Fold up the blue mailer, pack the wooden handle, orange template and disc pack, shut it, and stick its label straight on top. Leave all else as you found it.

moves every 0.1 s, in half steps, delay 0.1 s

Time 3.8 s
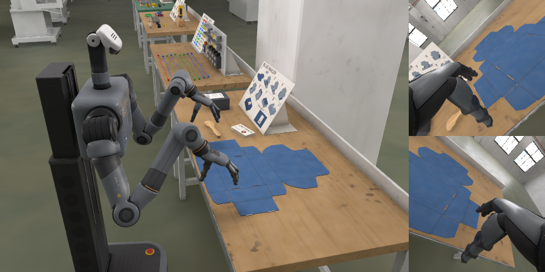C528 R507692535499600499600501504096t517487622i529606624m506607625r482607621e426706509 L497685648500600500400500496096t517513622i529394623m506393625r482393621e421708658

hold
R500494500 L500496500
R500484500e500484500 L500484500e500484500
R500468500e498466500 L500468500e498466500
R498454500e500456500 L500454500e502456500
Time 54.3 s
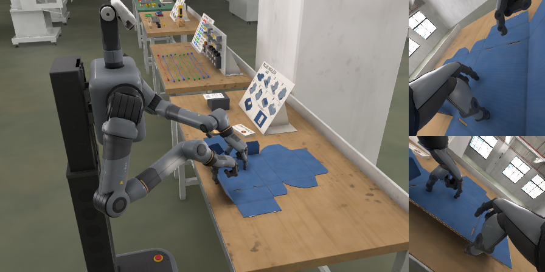C528 R518709562513599510593484532049t517501623i527589624m506544575r487540567e423682492 L532720606501600500414501551053t516501623i528408625m506456575r487460566e435671666

R503520466490490500500t500501501
R498512480 Lt503488501
Rt500503500 Lt502493501i500502500
Lt501493501i500506501m500500498r500500499
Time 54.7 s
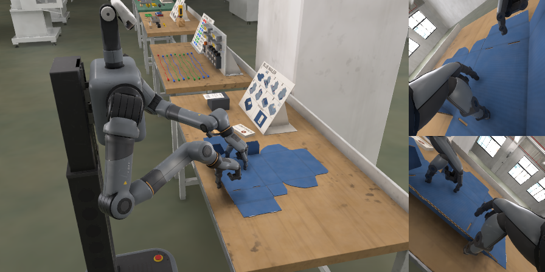C528 R519711557511599505592488538051t517500624i528591625m506544575r487540567e425681488 L532720607501600500414501551053t517501624i528408625m506456575r487460566e435671666

Rt499502500 Lt500489501i499510501m500500497r500500497
hold
R504504496500498500500 Lt501486501i499511500m500500497r500500497
R508512478504494496500 Lt501485501i499511500m500500497r500500497
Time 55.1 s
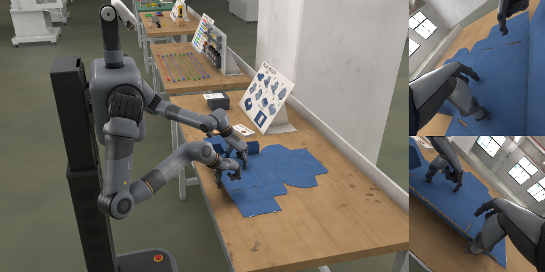C528 R519711557511599505592488538050t517501624i528591625m506544575r487540567e425681488 L532720606501600499414502551053t516502623i527411625m506456573r487460564e435671666

R513522458510490494500t499502499 L498522502m500500497r500500497
R515528448514486492500 Lt502488501i500505500m500500497r500500497
R517524450514486492500 Lt502490501i500503500m500500497r500500497
R531502473510488494500 Lt502491501i500501500m500500497
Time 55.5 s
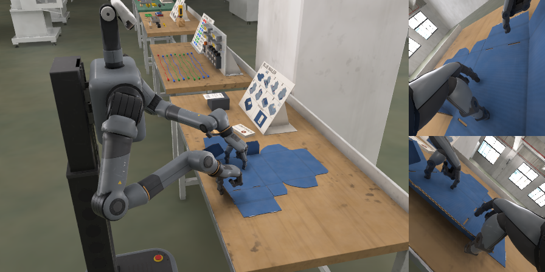C528 R521714550515598512588481543049t517502623i528591625m506544575r487540567e422676480 L532720606502600499414502551050t515502623i527415625m506456569r487460561e435671666

R544478499504488500500t500499500 Lt502492501i500499500m500500497r500499498
R546468517500488506500 Lt501493501i500498500m500500499r500498500
R539468527498488508500 Lt501494501i500498500m500500501r500499501
R525468537496486512500 Lt501495501i500497500m500500502r500500502
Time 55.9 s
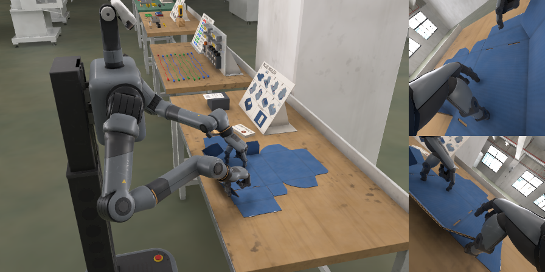C528 R528711548514597518584478550050t516501623i528591625m506544575r487540567e431672472 L532720606502600499414502551050t515502623i527415625m506456566r487459558e435671666

R513466544494486516500t501500501 Lm500500503r500501503
R499468552492484518500 Lt502495501
R489472560492482518500 Lt502494501m500500502
R475488563494482516500 Li500498500
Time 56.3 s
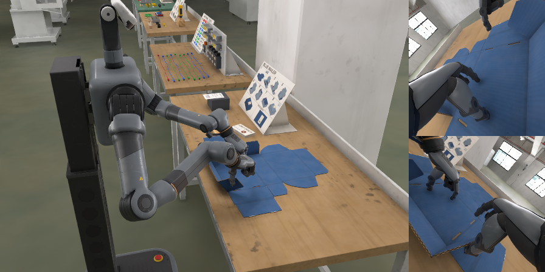C528 R531704557503599515579489560051t516500624i528591625m506544575r487540567e448671473 L532720606502600499414502551050t515502623i527415625m506456569r487459561e435671666

R463506563494482514500 Lt501493501m500500499
R453522555494482514500t501502500 Lm500500499r500500499
R449532545496484512500
R449542533494484510500
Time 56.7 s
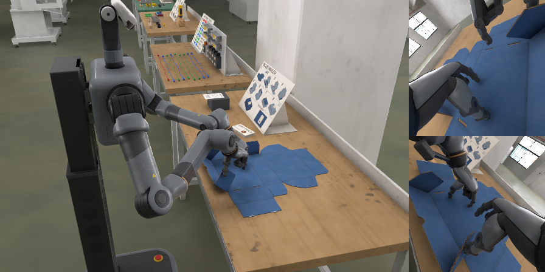C528 R522704570490599509571501571050t516501624i528591625m506544575r487540567e457672478 L532720606502600499414502551050t515502623i527415625m506456569r487459561e435671666

R453548523494484508500
R468542513496490504500
R480530506498496500500t501500500
R490518500500498500500
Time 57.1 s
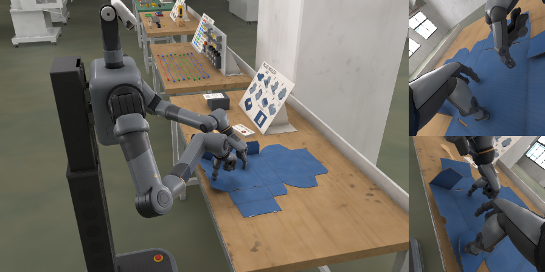C528 R512713575485599503563507578049t516502624i528591625m506544575r487540567e456674480 L532720606502600499414502551050t515502623i527415625m506456569r487459561e435671666

hold
R504504500t502499500
hold
hold
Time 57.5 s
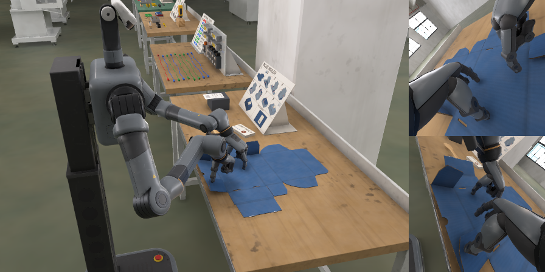C528 R510715575485599503562507578049t517502624i528591625m506544575r487540567e455674479 L532720606502600499414502551050t515502623i527415625m506456569r487459561e435671666

Rt501499500
R504496498502500500500t500501499i500498499
R506470486508498494500t500506494i500492491
R515444472514494486500t499512486i499488485
R539444473510488486500t499512485i499489486
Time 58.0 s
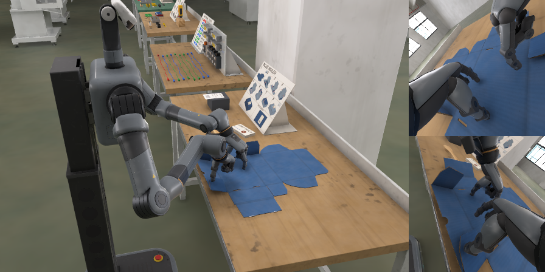C528 R511712574487599506562504579045t518504622i527587623m506544575r487540567e454673477 L532720606501600499414502551050t515502623i527415625m506456569r487459561e435671666

R566460481502484490500t500508497i500496500m500500499r500500499
R588470490500484492500t501514497i499488497m500500497r500500497
R596476488500484492500t502520495i499480492
R587484472500482492500t500498496i500502496m500500501r500500501
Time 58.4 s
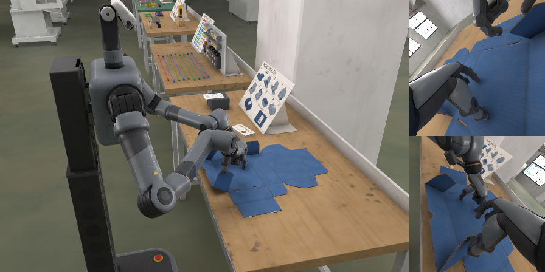C528 R523702569495599509553495585025t517518612i526576614m506544574r487540566e461667473 L532720606502600499414502551050t515502623i527415625m506456569r487459561e435671666

R575490454500480492500t499491498i501509500
R558498433500478494500t499487500i501513502
R546504417502476494500
R540508409502474494500
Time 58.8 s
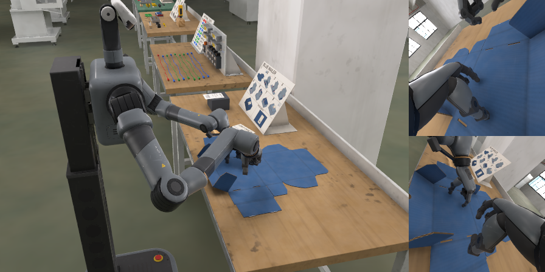C528 R539700559499600509539493592025t517518608i527575609m506544575r487540566e470659470 L532720606501600499414502551050t515502623i527415625m506456569r487459561e435671666

R536512409500474496500
R534522413500476496500
R530536419502476496500
R524556431500478498500
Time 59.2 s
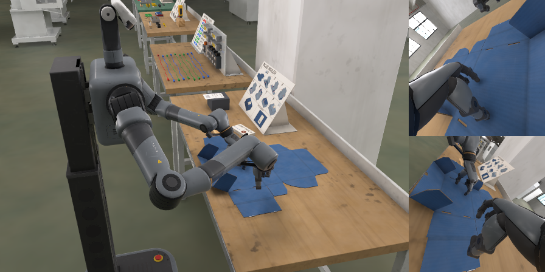C528 R547702539501599510521490597028t517516608i527577609m506544575r487540567e469653464 L532720606502600499414502551050t515502623i527415625m506456569r487459561e435671666

R517572444500480500500
R513578464498488500500
R508576478498494500500
R506562490
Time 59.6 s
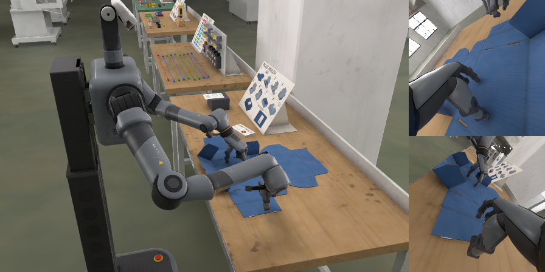C528 R550716527501599511507489599028t517516608i527577609m506544575r487540567e470655467 L532720606502600499414502551050t515502623i527415625m506456569r487459561e435671666

R504546498
R502524500
R502512502
hold
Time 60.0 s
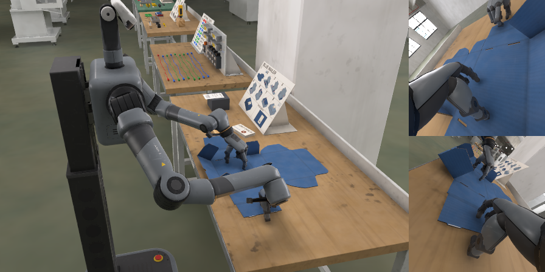C528 R550725525501599511505489599028t517516607i527577609m506544575r487540567e471658470 L532720606502600499414502551050t515502623i527414625m506456569r487459561e435671666

hold
R500510508 L500524502
R498508514t500499501
R496506518 L500524504
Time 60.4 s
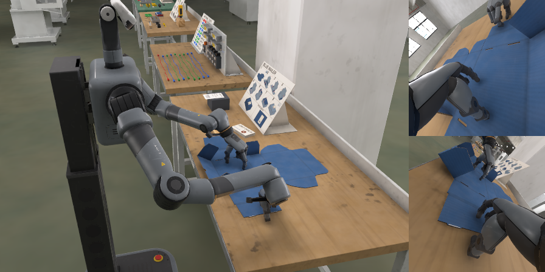C528 R550725526501600510506490599028t517516607i527577609m506544575r487540567e471658470 L532720606502600499414502551050t515502623i527415625m506456569r487459561e435671666

R496504518
R498506514
R500504506
R500498502506500502500
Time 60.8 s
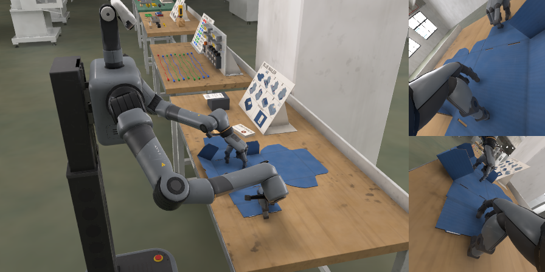C528 R549725529501599510506490599028t517515608i527577609m506544575r487540567e471659470 L532720606502600499414502551050t515502623i527415625m506456569r487459561e435671666

R502490500512500500500
R502484502516500500500
R502480502516500500500
R502476506512500500500t501501499
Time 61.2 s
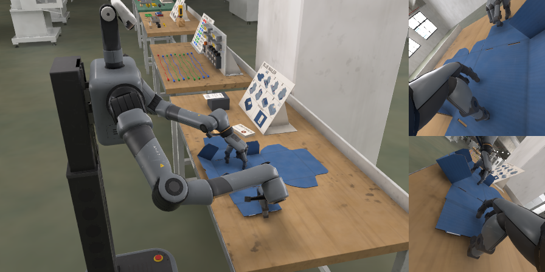C528 R549722529501598517505483598029t517515608i527577609m506544575r487540567e470659470 L532720606502600499414502551050t515502623i527415625m506456569r487459561e435671666

R500474510506500500500
R500470516
R498468522496500502500
R495470528490500502500
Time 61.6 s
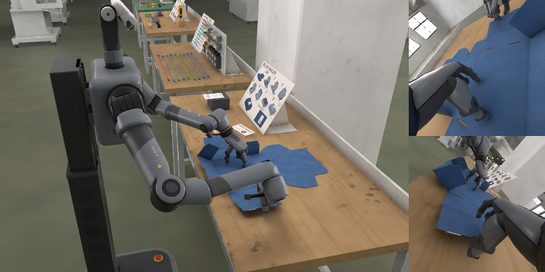C528 R549716530502597523505477597029t517515608i527577609m506544575r487540567e469658469 L532720606502600499414502551050t515502623i527415625m506456569r487459561e435671666

R493474534486500502500t501502499 Lm500500499r500499500
R493476540486500502500 Lt502492501i500499500
R491478544488502502500t502502499
R491482544
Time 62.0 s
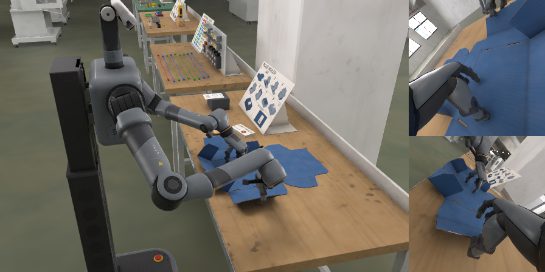C528 R547709535501599514506486599029t517515608i527577609m506544575r487540567e470655467 L532720606502600499414502551050t515502623i527415625m506456568r487459561e435671666

R491486542498500500500
R495494528
Rt502500500 Lt502493501i500498501
R502504504500500502500 Lt502494501m500500501
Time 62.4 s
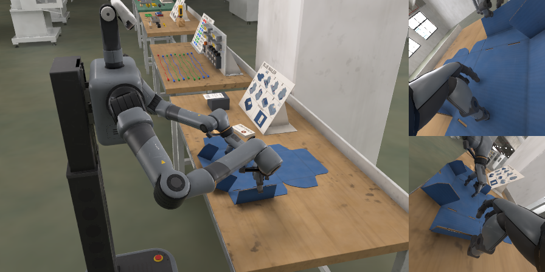C528 R546706543501599511506489599027t517517607i527577609m506544575r487540567e472655468 L532720606501600499414502551050t515502623i527415625m506456568r487458561e435671666

hold
R506500500 Li500498500
R526488483500502500500 Lt501493501
R553474469500504500500t501499501 Li500499500
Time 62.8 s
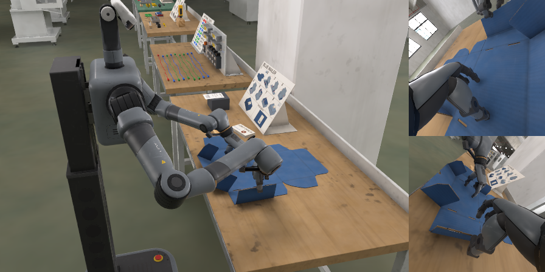C528 R546705543500599511506489599027t518516607i527577609m506544575r487540567e472655468 L532720606502600499414502551050t515502623i527415626m506456569r487458561e435671666

R575472478500508500500t500499501 Lm500500499
R584482500500512500500t499499500 Lt502493501i500499500
R585494524500514500500
R581508540498514500500t499500500
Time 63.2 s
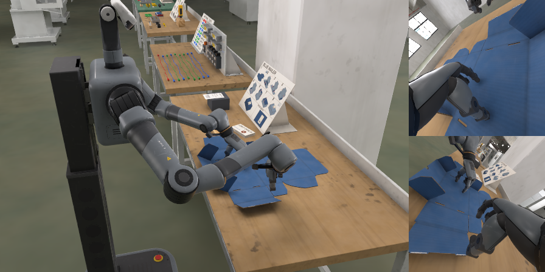C528 R559700539501599511511489599028t519516608i527577609m506544575r487540567e480653472 L532720606502600499414502551050t515502623i527415626m506456568r487458561e435671666

R573524548498514500500t499500500
R557540551500514500500
R535560545500506498500
R515576534500498498500
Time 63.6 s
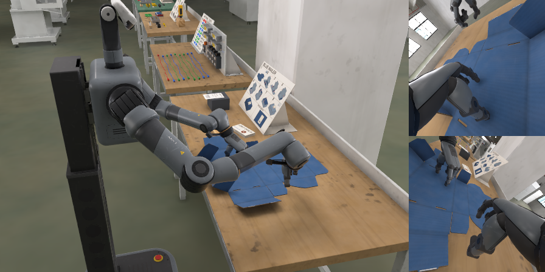C528 R574704548501599511521489597028t518516608i527577609m506544575r487540567e490654486 L532720606502600499414502551050t515502623i527415626m506456568r487458561e435671666

R506580522
R502576514
R500562506
R502546502
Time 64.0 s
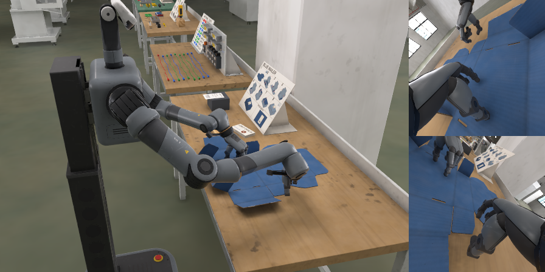C528 R575720553502599511520489597028t517516608i527577609m506544575r487540567e492658495 L532720606502600499414502551050t515502623i527415626m506456568r487458561e435671666

R504526500
hold
hold
hold
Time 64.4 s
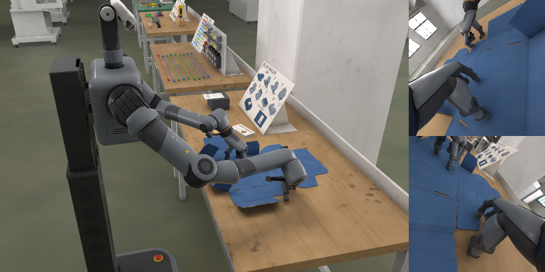C528 R575725554502599510520489597028t517516607i527577609m506544575r487540567e492659497 L532720606502600499414502551050t515502623i527415626m506456568r487458561e435671666

R500508508 Li500498500
R496508514500502500500 Lm500500501
R494506516500504502500
R494504514502506502500
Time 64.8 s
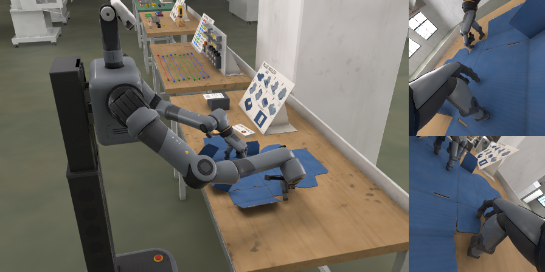C528 R574725555503599510521490597028t517516607i527577609m506544575r487540567e492659497 L532720606502600499414502551050t515502623i527415626m506456568r487458561e435671666

R498504510
hold
R502498502504500498500t501500501
R502490502510500498500e494500486
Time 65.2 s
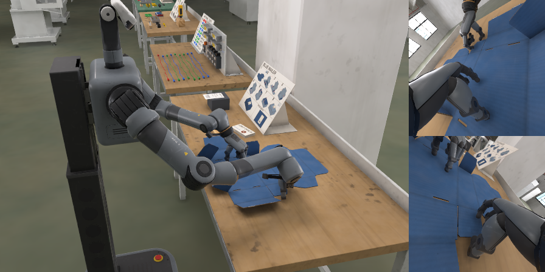C528 R573725557503599511523489597028t517515608i527577609m506544575r487540567e490660496 L532720606502600499414502551050t515502623i527415626m506456569r487458561e435671666

R502484502514500498500e492500484
R502480502516500496500
R502478506512500498500t501501499
R502474510508500500500
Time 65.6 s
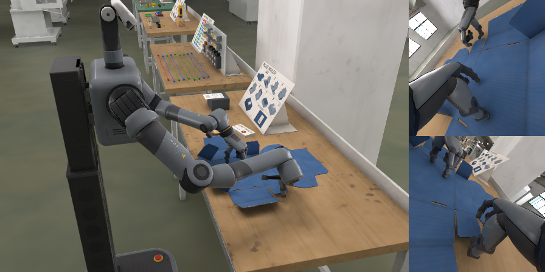C528 R573720557505598521523479595029t517515609i527577609m506544575r487540567e489661493 L532720606502600499414502551050t515502623i527415626m506456569r487458561e435671666

R500472514502500500500
R498470520496500502500t501501499
R497470528490500504500
R495474534488500504500t502501499
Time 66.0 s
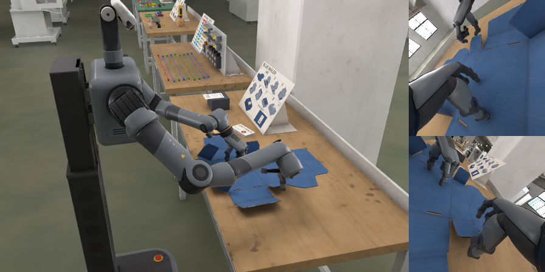C528 R573713560505598520523479595029t517515608i527577609m506544575r487540567e488660491 L532720606502600499414502551050t515502623i527415626m506456569r487458561e435671666

R493476540486500504500
R493482544486500504500t502502499
R491490548490500504500
R489500552494502504500
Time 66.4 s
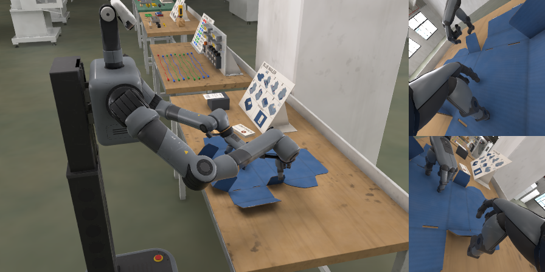C528 R571707567503599511523489597027t517516607i527577609m506544575r487540567e491657492 L532720606502600499414502551050t515502623i527415626m506456569r487458561e435671666

R491516556494508504500t501500500
R491532560492514504500t501498501
R491548560488518504500
R493560556486520506500t498495502 Lt501495501r500501501
